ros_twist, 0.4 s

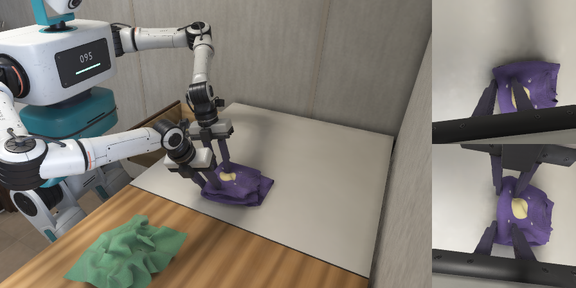R 533 -6 826, 22 46 -86, 96 2 26, 35. L 529 91 821, 26 1 -97, 97 2 26, 35. Base. Camera 841 -700 1417, -33 79 -51, 92 38 -1

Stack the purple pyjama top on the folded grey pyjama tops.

right_twist: {linear: {x: 0.011, y: -0.001, z: -0.002}, angular: {x: 0.00, y: 0.01, z: 0.00}}
right_gripper: {position: 0.023}
left_twist: {linear: {x: 0.012, y: 0.000, z: 0.000}, angular: {x: 0.00, y: 0.00, z: 0.00}}
left_gripper: {position: 0.023}
cmd_vel: {linear: {x: 0.000, y: 0.000}, angular: {z: 0.000}}
